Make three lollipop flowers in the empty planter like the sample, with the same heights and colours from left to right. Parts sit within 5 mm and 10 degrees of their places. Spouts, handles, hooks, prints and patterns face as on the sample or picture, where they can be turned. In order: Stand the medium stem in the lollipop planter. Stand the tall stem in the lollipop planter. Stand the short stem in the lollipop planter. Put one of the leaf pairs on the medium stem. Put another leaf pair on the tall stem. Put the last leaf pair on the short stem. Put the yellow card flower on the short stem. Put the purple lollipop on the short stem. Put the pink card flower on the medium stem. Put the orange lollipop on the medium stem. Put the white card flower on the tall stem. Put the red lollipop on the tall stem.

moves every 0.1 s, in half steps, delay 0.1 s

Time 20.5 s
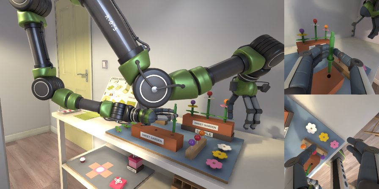C510 R588542383500600500509500400079t500451646i512547647m488547647e507512356 L536549415598500521521500402008t500511646i512487647m488487647e395526429

L490508498503500499500
L492512499
L494514500
L496514500500500500500
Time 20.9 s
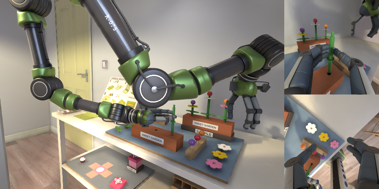C510 R588542382500600500509500400079t500451646i512547647m488547647e507512356 L535551415598500521521501402008t500511646i512487647m488487647e394526429

L498514499
L498514499
L498512499
L497512501
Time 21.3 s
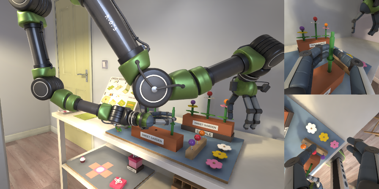C510 R588542382500600500509500400079t500451646i512547647m488547647e507512356 L535553415598500521521501402008t500511646i512487647m488487647e395526429

L497512501
L497512501
L498514499t500495498i500505497m500506497
L498514499
